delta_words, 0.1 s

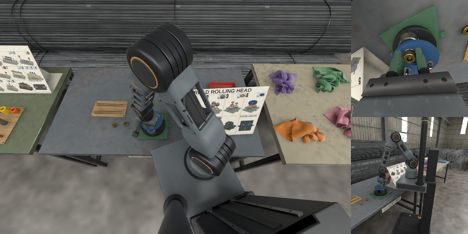R -138 684 307, 0 100 0, -97 0 24, 29. Base. Head -20 63. Camera 800, 0 89 46, 100 0 0

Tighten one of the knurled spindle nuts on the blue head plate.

R tipaway 0 close 29 B500500500 E500499
